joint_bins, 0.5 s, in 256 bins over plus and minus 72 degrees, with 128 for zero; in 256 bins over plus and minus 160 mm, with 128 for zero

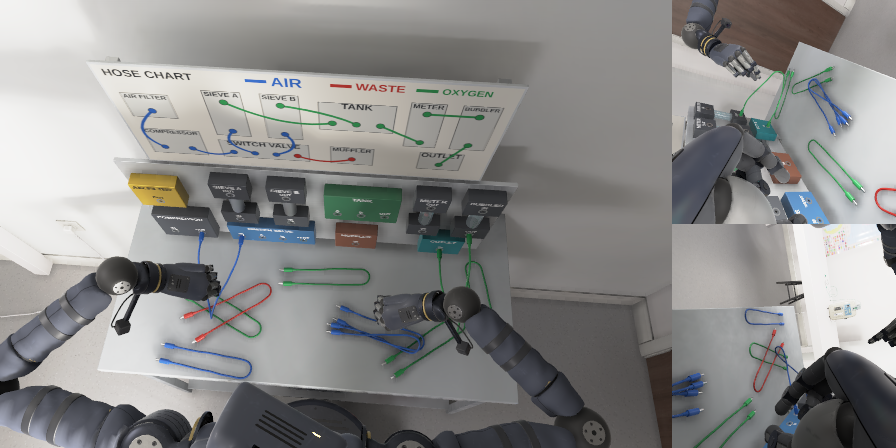R joints 74 78 -73 127 121 -56 -92, 401 -191 292, 46 27 -85, -50 87 0, 3, tips 16 34 123, 16 60 123, 6 43 73, -10 40 65, -22 39 59. L joints 106 82 -89 128 120 -61 -64, 403 225 369, 42 -8 -90, 17 99 0, 19, tips 15 -23 124, 15 -71 125, 6 -44 74, -10 -40 66, -22 -39 60. Torso joints 816. Base. Camera 83 -102 1442, 42 4 -91, 8 -100 -1

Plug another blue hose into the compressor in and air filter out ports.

101 97 117 96 138 119 43 36 128 126 128 128 130 129 128 128 128 128 128 128 128 128 128 128 128 128 128 128 128 128 49 128 128 128 128 128 128 128 128 128 128 128 128 128 128 128 127 128 128 128
